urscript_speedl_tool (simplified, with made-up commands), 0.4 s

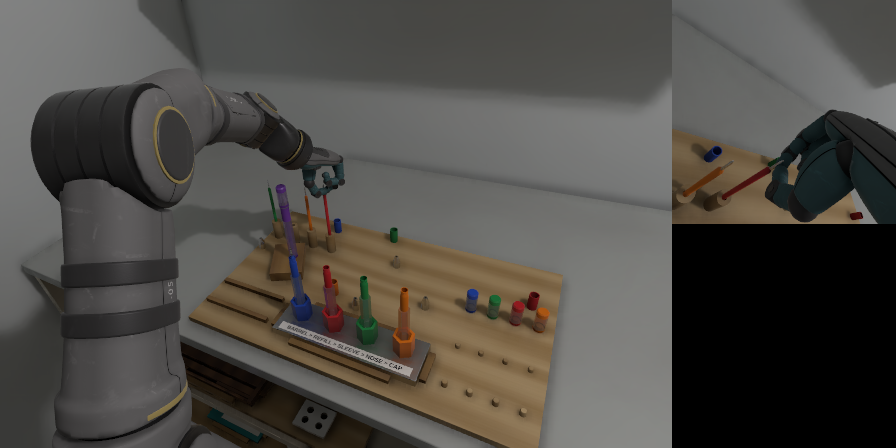R -50 412 654, 5 100 4, 84 -6 53, 0, tips 14 32 90, 16 41 91, 6 37 55. Base. Camera 1354, -5 59 81, 100 9 0

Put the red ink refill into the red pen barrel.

speedl(in_tool([0.000, -0.004, 0.041, 0.00, 0.00, 0.00]), a=5)
rq_move(254)
set_thumb([-0.001, -0.002, 0.003])
set_index([0.000, 0.000, 0.000])
set_middle([0.000, 0.000, 0.000])
set_base([0.000, 0.000, 0.000])
